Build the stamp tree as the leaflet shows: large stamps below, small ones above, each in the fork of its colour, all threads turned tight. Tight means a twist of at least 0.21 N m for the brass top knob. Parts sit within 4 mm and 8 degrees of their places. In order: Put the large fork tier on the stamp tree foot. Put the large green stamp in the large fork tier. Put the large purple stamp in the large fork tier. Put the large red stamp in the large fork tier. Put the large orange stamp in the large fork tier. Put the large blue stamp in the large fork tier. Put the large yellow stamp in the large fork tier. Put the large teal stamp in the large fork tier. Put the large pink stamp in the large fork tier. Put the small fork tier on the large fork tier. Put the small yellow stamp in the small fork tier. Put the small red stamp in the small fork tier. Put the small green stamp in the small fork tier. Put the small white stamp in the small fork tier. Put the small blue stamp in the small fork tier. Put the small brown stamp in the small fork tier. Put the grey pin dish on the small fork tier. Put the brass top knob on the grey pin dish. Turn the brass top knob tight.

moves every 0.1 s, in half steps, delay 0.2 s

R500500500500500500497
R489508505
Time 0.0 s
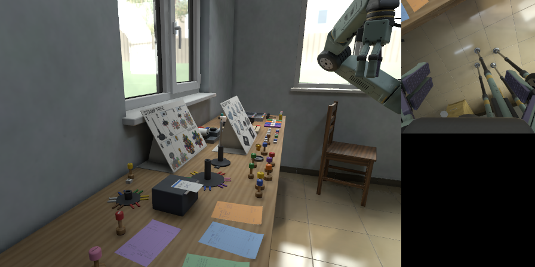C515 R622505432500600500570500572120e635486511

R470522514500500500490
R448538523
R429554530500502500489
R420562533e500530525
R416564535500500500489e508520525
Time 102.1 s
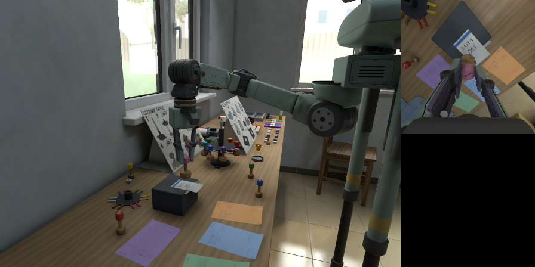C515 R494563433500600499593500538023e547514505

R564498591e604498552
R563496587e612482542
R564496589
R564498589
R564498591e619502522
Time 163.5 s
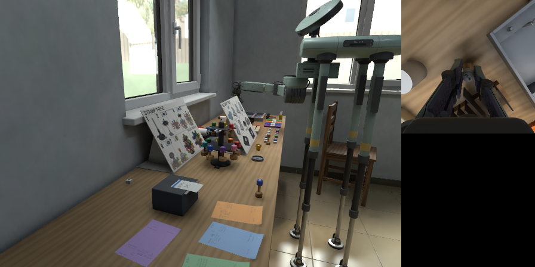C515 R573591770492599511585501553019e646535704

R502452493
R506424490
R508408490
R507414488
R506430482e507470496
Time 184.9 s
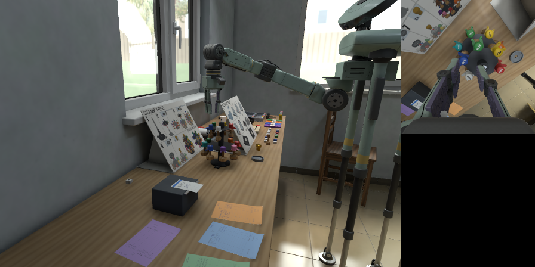C515 R517542529499600500591501542033e586502582

R558516551
R568524559
R573530562500500498503
R576534565
R576534565500500498504
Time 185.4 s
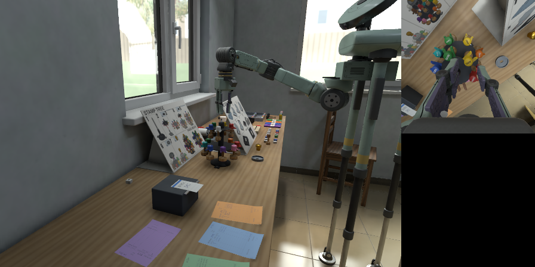C515 R532547542499600500591501542034e598501603

R579536567
R576534563
R576536565
R576534565500500498503
R577534567
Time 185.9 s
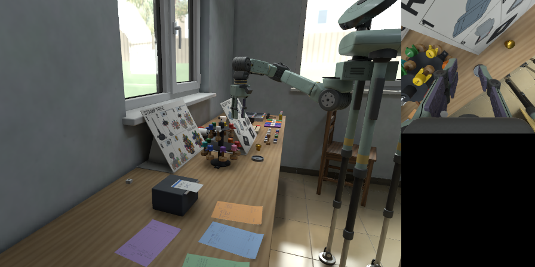C515 R553557560499600500591501542038e617505623

R574534564
R576536565
R574534564501500498503
R576534565
R576534565
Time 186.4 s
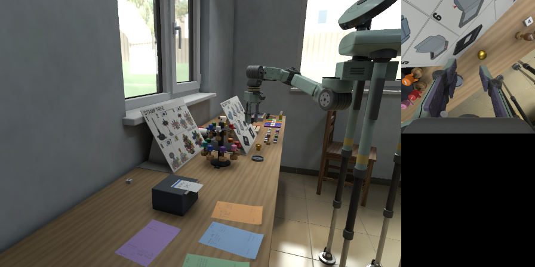C515 R573566578499600500591501542044e643512636

R576532563
R576532563500500498503
R576534563
R568532559
R555524546
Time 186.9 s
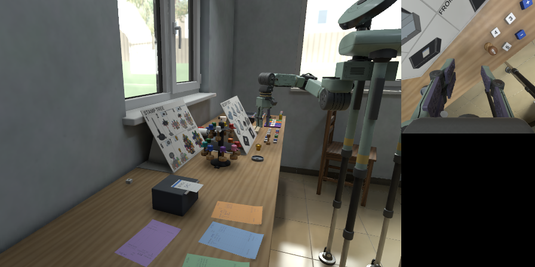C515 R594575596500600499591501542047e673521640

R537516532
R518508516
hold
hold
hold
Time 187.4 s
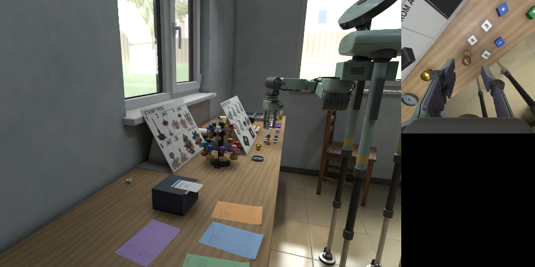C515 R603579603500600499591500542047e686525639

R498516500500500500494
R496532501500500500489
R494542500
R496546499
R498542500
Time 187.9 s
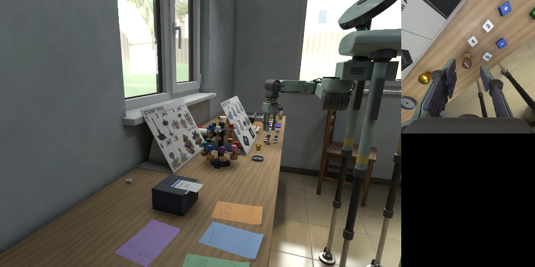C515 R602585603501600499591500542037e685528639

R500530500
R500516500
hold
hold
R500498500500500502465
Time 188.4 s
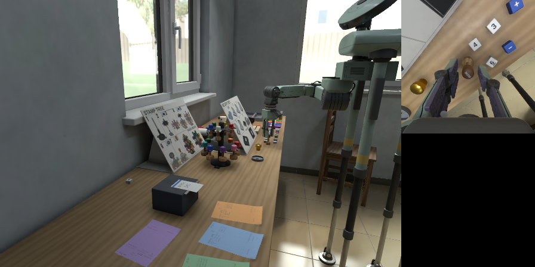C515 R602592603500600500591500542036e685531639

hold
hold
hold
hold
hold
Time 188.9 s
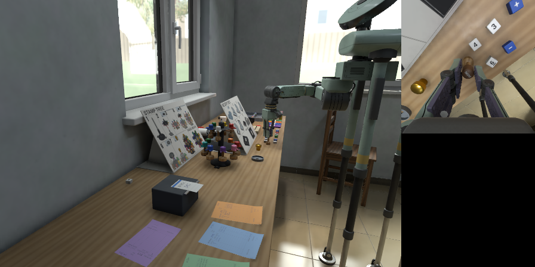C515 R602592603500600500591500542019e685531639

hold
hold
R500496500
R500476500
R500452500
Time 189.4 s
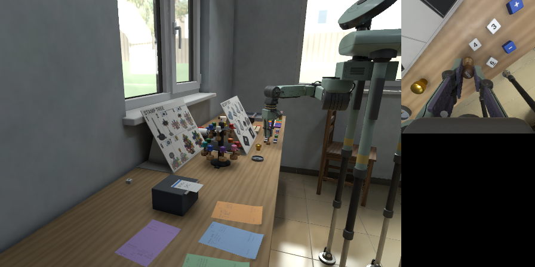C515 R602592603500600500591500542019e685531639

R500432500
R498424499
R496430493500498498500
R493442487
R489452480500496500500
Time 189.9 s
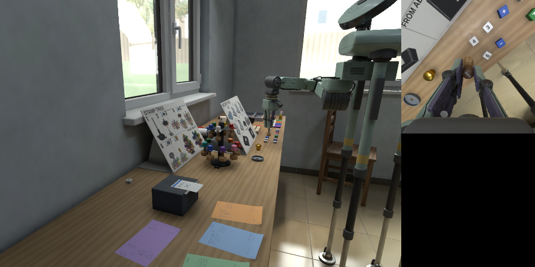C515 R601574603500600500590500543019e684522639

R485458473500494500500
R481464466500494500500
R477472458500492500500
R470478448500490500500
R465482435500488500500
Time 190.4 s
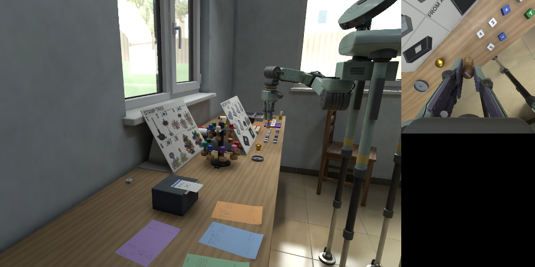C515 R596563593500600500588500548019e675515639

R455482420500486500500
R450482409498484500500
R447482402498482500500
R447484404498482500500e391464468
R447482402498482500500e391466459
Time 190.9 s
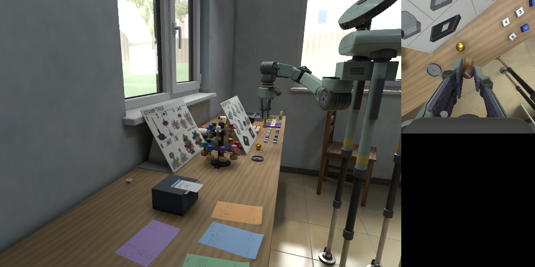C515 R585558572500600500581499559019e649507636

R448482406500482500500
R448482406500482502500
R448482408499482502500e394512448
R447482412498482500500e398522445
R447486421498484500500
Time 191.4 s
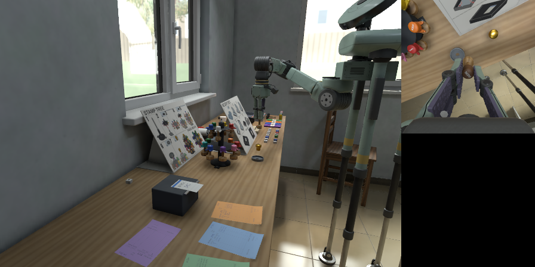C515 R571553546500600500569499572019e618501622

R444484423500484502500
R441484428500484502500
R435484432499484502500
R433486437499484502500
R427486440500484502500
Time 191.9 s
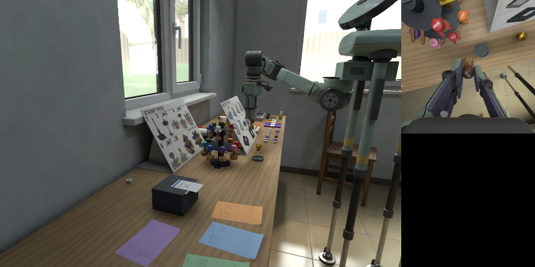C515 R555549525501600500557499582019e598501603

R424484443500486502500
R437488456499488502500
R453492470499490502500
R476496487
hold
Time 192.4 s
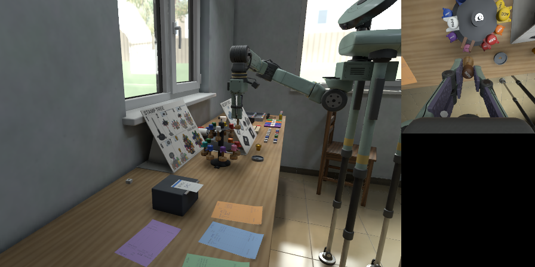C515 R539546511501600500547500588019e587502586

hold
hold
R499518502
R497538503
R494548508
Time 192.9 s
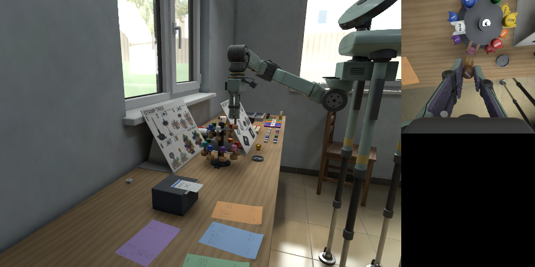C515 R538547511500600500546500589019e587502585

R491544513
R488532517
R486522518
R484514518
R484510518
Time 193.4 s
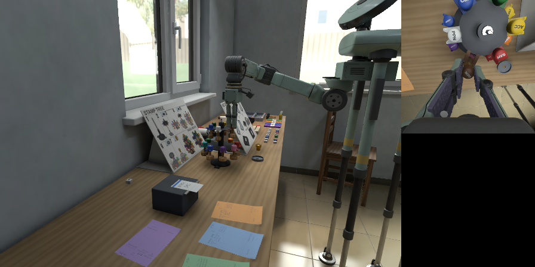C515 R535557514500600500546500589019e586507588

R485510516
R490512511
hold
hold
hold
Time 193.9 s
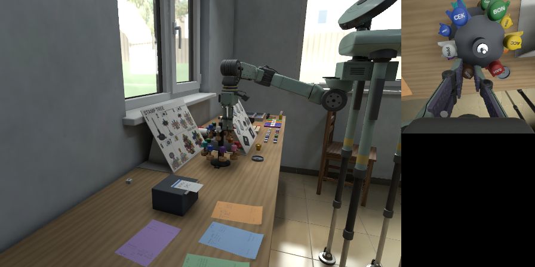C515 R532560518500600500546500589019e586509589

hold
R500502500500500500511
hold
R500500500
hold
R500496500
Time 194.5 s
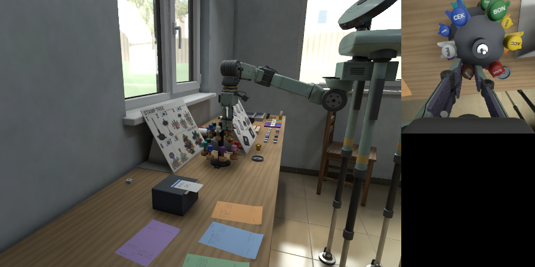C515 R532560518500600500546500589029e586509589

R500478500
R502460501
R507456504
R512460507500500500507
R526474514
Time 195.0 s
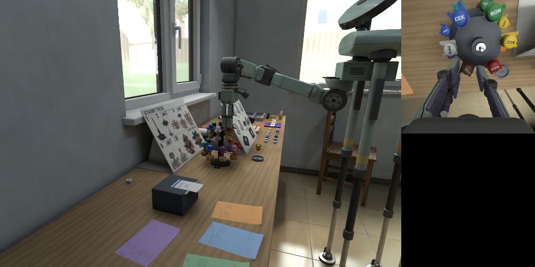C515 R532554518500600500546500589030e587506589

R540486521500500500514
R550496529
R555502530500500498508
R555510530
R550518527501500498511
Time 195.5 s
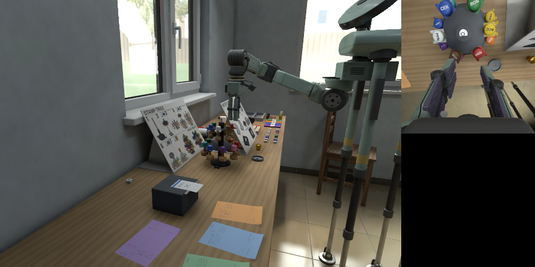C515 R542549523499600500546501589045e593504598

R548528527
R546538528500500500513
R546546526
R548554525500500498515
R550564527
